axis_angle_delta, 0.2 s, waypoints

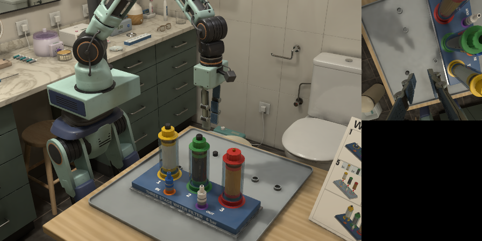R 523 22 184, 1 0 -100, 0 -100 0, 33. Base. Camera 1167 -946 794, -55 70 -47, 79 61 -2

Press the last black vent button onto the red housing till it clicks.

position: -1.4 3.3 -4.1; rotation: -0.47 0.88 0.04 0.4
base: -0.1 -0.1 0.0
